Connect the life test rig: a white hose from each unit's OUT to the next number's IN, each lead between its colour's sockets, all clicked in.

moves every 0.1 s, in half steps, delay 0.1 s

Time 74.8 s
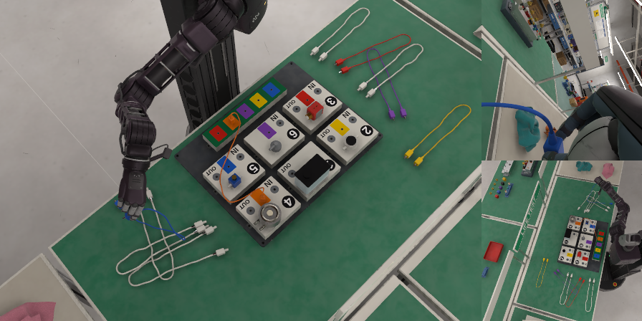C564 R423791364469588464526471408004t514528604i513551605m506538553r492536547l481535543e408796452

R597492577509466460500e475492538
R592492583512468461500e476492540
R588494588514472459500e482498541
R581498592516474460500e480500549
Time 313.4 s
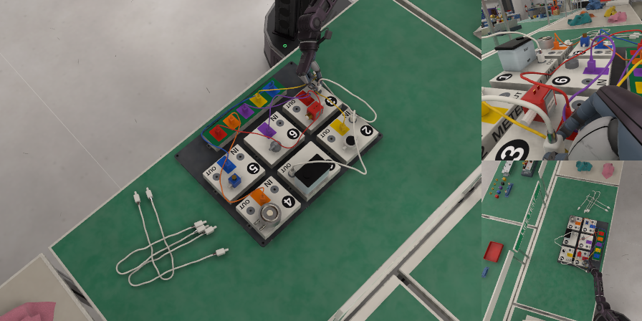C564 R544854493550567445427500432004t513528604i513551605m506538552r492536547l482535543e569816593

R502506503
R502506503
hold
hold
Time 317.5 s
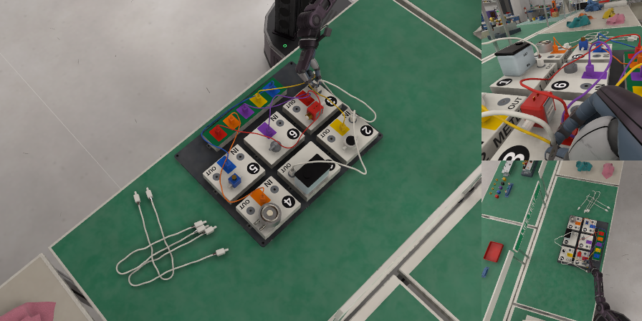C564 R544851493550566444426499433000t514533603i515547604m506537556r492534550l482533545e570815592

Ri504474485m500500498r500500498
Rt502526487i504475487m500501498r500501498l500501499
Rt501524488i503477488l500501499
Rt501523489i503478489
Rt501521491i503480491r499501499l500501499
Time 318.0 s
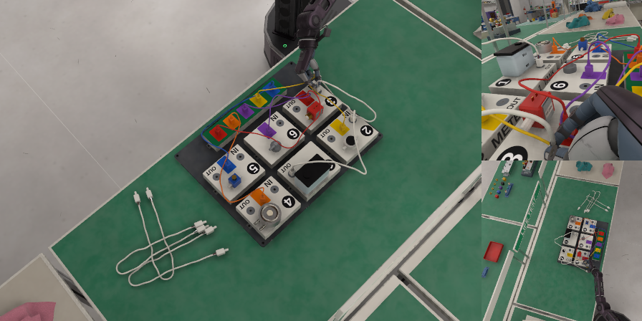C564 R543851493550566444426499433000t514532604i515547604m506538553r492535548l482534543e569815592

R511518502t501520491i502481491
R514516503t501519492i502482492
Rt500517493i503482492
R513512501i501482492
Rt499516494
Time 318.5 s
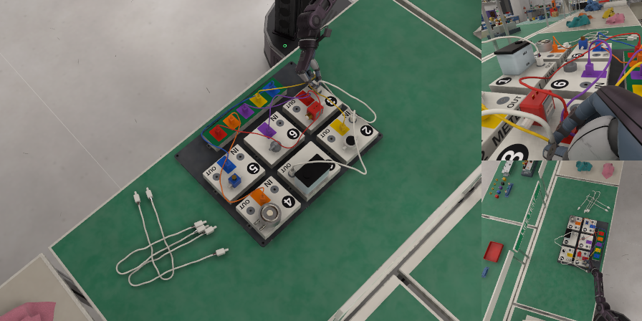C564 R544851493550566444426499433000t515533604i513548605m506538553r491536547l482535543e570815592

Ri503483493
R508514502t498515494i500484493
R508516502t498514494
R507520503t498513495i499485494
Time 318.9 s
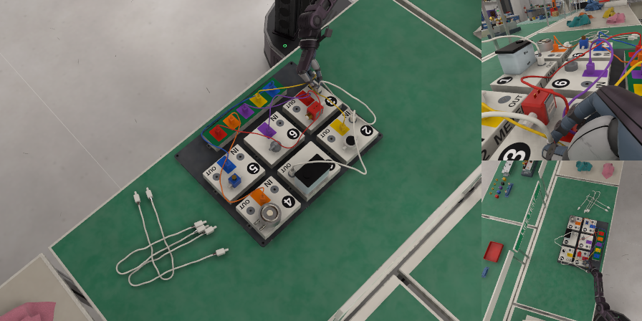C564 R544852493550566444426500433000t517533604i517548605m506538553r491536547l482535543e570815592

R508526502i502486494
Rt499514495i503485494
hold
Rt499517493i503482492
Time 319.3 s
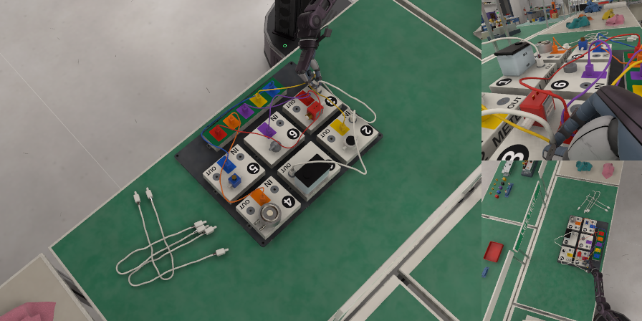C564 R544852493550566444426499433000t517533604i514548605m506538553r491536547l482535543e569815592

hold
R508516502
Rt498517493i500483493
hold
R507512500t497514494i500485493l500500501
R504504499t496503498i499494497m500499504r500500503
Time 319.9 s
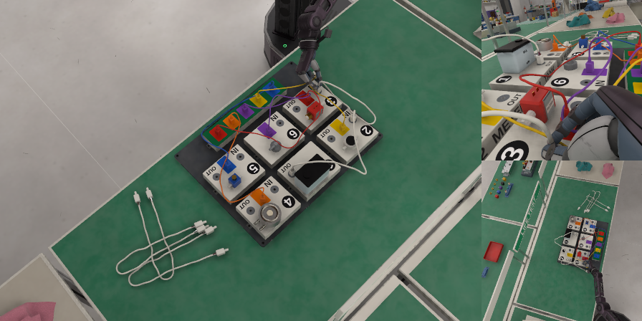C564 R544853493550566444426499433000t517533604i516548605m506538553r491536547l482535543e569815592

R503502498t496491500i498506500m499501506r500498507l501499504
Rt497487501i498511501m499499508l501498506
R504502502t497487501i498513501m500498504r500499503
Rt497489500i498510500m500499503r500500502
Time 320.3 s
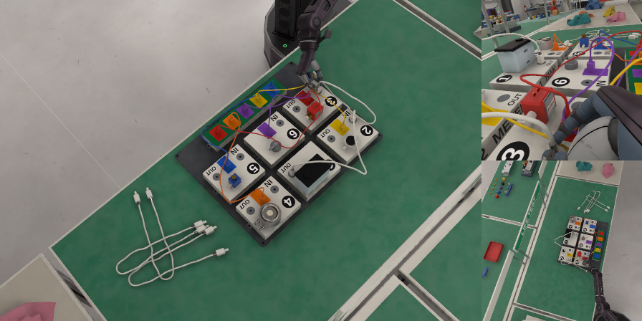C564 R544853493550567445426500432009t514524604i514555605m505537560r491534553l482533547e570815592

R502494503t499497500i499503500m500500502r500500502
R501492502l500500501
R494484509t501502500i500498500
R483472521
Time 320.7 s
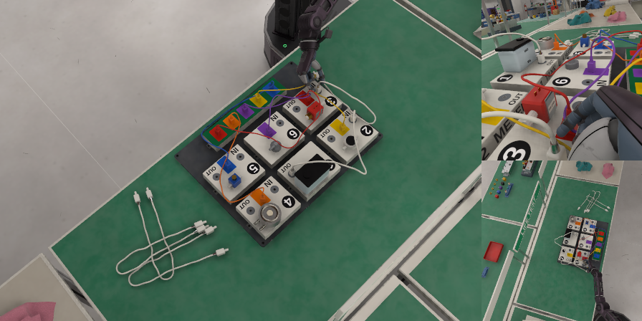C564 R544852493550567445426500432018t512518605i512561606m505536562r491534555l482533550e570815592

R472458533
R464442543
R475426546509502510500
R501412538525510526500
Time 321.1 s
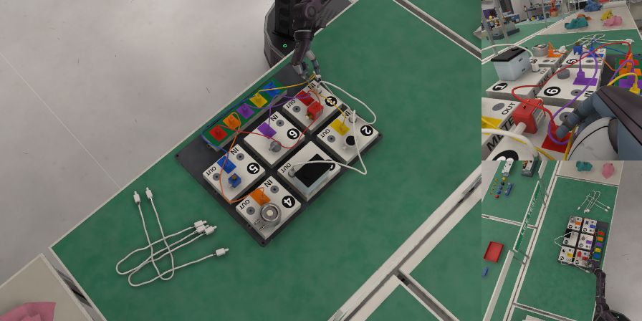C564 R539844499550567445426500433016t513519604i513560605m505536562r491534555l482533550e572817594

R526440531536516536500
R538500532541518540500
R541558533541518540500
R539592529540518538500
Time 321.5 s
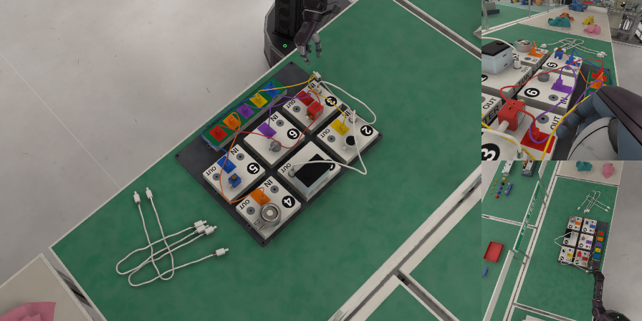C564 R542837508523590462419496441016t513519604i513560605m505536562r491534555l482533550e585815596

R530598523536516531500
R521588517528512524500
R511558509517506515500
R503524505
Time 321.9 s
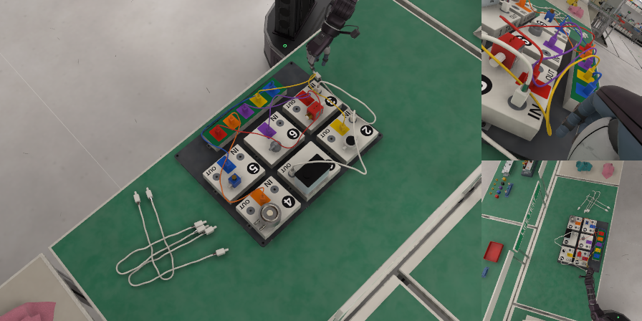C564 R547855512501598482415492448016t513519604i513560605m505536562r491534555l482533550e586817598

R499504503
R499498503500502500500
hold
hold
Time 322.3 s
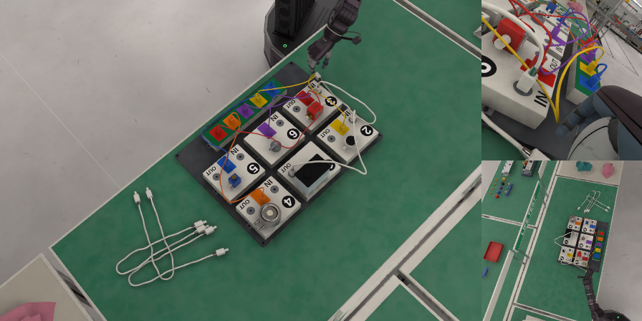C564 R547858513498599485415491449016t513519604i513560605m505536562r491534555l482533550e586817598

hold
R499518498513502494500
R498534497522504490500
R499536498514504493500
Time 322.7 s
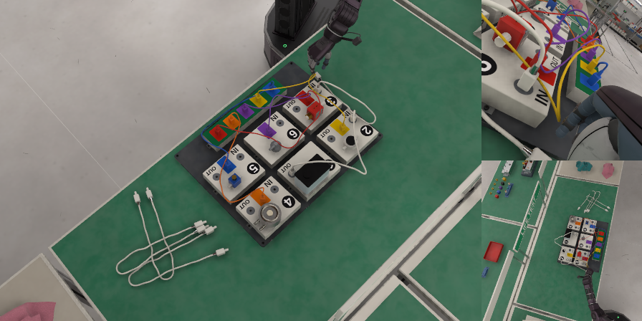C564 R547860513500599489414494449016t513519604i513560605m505536562r491534555l482533550e584816596

R501528502505502497500
R502514503
R501506504
hold
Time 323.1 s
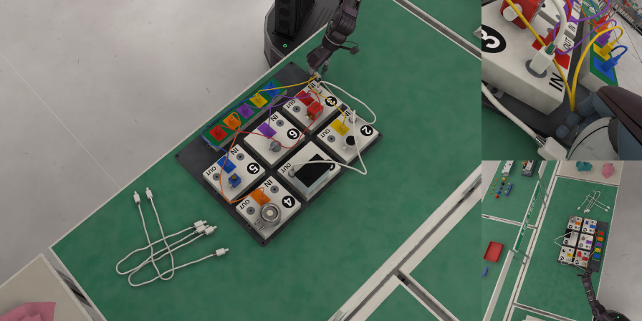C564 R547866512503600495413500450016t513519604i513560605m505536562r491534555l482533550e580814593

hold
hold
R506504506
R513506508
R517508510
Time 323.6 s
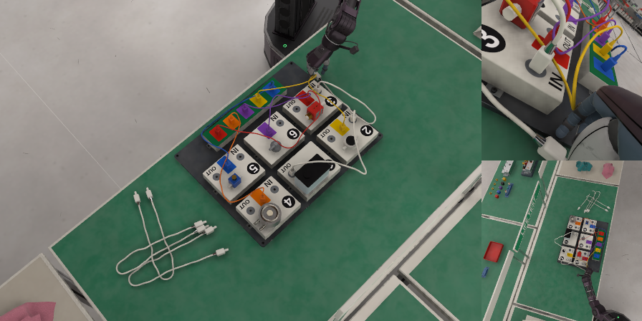C564 R547866512503600495413500450016t513519604i513560605m505536562r491534555l482533550e581814593

R517510510i500497500
hold
Ri501494500
Ri501493499
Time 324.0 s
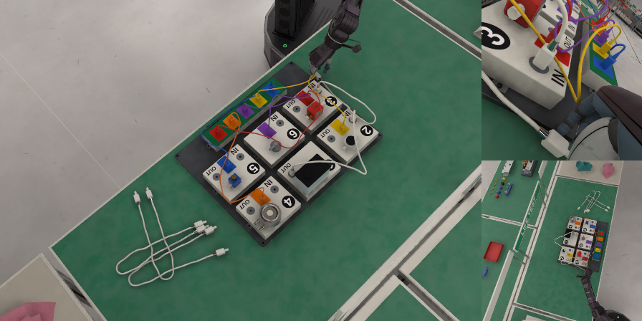C564 R549866514502600494413499451018t513519604i512563606m505536562r491534555l482533550e582815595

Ri501492499
Ri501491499
hold
R508508504i501491499
R508498504
R498476501i500501500
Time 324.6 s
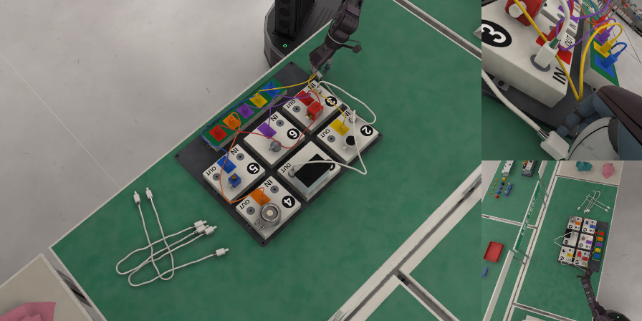C564 R550867514503600495413500450015t513519604i513556605m505536562r491534555l482533550e582815595

R489458498i499504501
R481450493i499505501
R487466495
R494486499
